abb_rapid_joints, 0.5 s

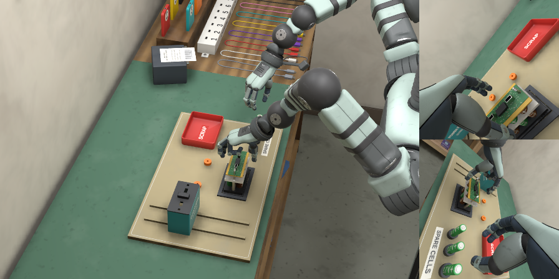R joints 147 50 28 118 24 -18 -76, 462 -198 1000, 0 -1 -100, 58 81 -1, 34, tips 12 16 104, 20 63 105, 5 62 105, -8 34 55. L joints 136 -4 50 113 49 8 22, 479 -2 965, 3 -1 -100, -100 -1 -3, 71, tips 12 3 105, 20 -81 106, 5 -81 105, -9 -34 55. Torso joints 722. Base. Camera 265 1357 2236, 16 -73 -66, -97 -23 2
T_ROB_R: MoveAbsJ [147.3,49.6,27.7,118.0,24.1,-18.3,-75.6], vmax, fine, tool0;
T_ROB_R: g_MoveTo 34.1;
T_ROB_R: Set_thumb [12.1,15.8,104.4];
T_ROB_R: Set_index [20.2,62.7,105.5];
T_ROB_R: Set_middle [5.0,62.3,105.1];
T_ROB_R: Set_ring [-8.4,33.7,55.3];
T_ROB_L: MoveAbsJ [135.6,-4.4,49.8,112.9,49.4,8.1,22.4], vmax, fine, tool0;
T_ROB_L: g_MoveTo 71.1;
T_ROB_L: Set_thumb [12.2,2.5,104.8];
T_ROB_L: Set_index [20.1,-81.1,105.7];
T_ROB_L: Set_middle [5.2,-81.3,105.3];
T_ROB_L: Set_ring [-8.6,-34.1,55.2];
Set_torso [721.8];
Set_base [0.0,0.0,0.0];

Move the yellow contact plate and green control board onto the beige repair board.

T_ROB_R: g_MoveTo 34.4;
T_ROB_R: Set_thumb [12.3,16.2,104.4];
T_ROB_R: Set_index [20.2,62.1,105.4];
T_ROB_R: Set_middle [4.9,62.4,105.1];
T_ROB_R: Set_ring [-8.3,33.7,55.4];
T_ROB_L: MoveAbsJ [132.4,-5.6,47.8,112.7,48.4,11.6,23.0], vmax, fine, tool0;
T_ROB_L: g_MoveTo 59.6;
T_ROB_L: Set_thumb [12.3,-2.4,104.8];
T_ROB_L: Set_index [20.1,-76.0,105.7];
T_ROB_L: Set_middle [5.2,-74.4,105.3];
T_ROB_L: Set_ring [-8.6,-34.1,55.3];
Set_base [-0.2,-0.1,0.0];
